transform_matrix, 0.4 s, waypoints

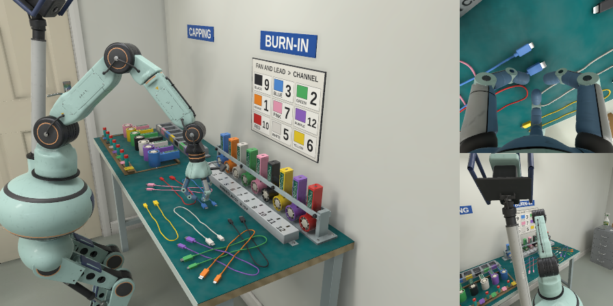R 379 -337 32, 0 -15 -99, -85 -51 8, 26, tips 0 -21 133, 18 10 133, -18 10 133. Base. Camera -102 -1432 683, 45 82 -37, 88 -48 -1
matrix: 0.521 -0.854 -0.002 0.379 -0.845 -0.515 -0.146 -0.337 0.124 0.078 -0.989 0.032; gripper: 0.026; thumb: 0.000 -0.021 0.133; index: 0.018 0.010 0.133; middle: -0.018 0.010 0.133
base: 0.000 0.000 0.000

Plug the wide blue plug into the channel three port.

matrix: 0.541 -0.841 0.002 0.388 -0.832 -0.535 -0.146 -0.345 0.124 0.078 -0.989 0.003; thumb: 0.000 -0.022 0.133; index: 0.018 0.011 0.133; middle: -0.018 0.011 0.133
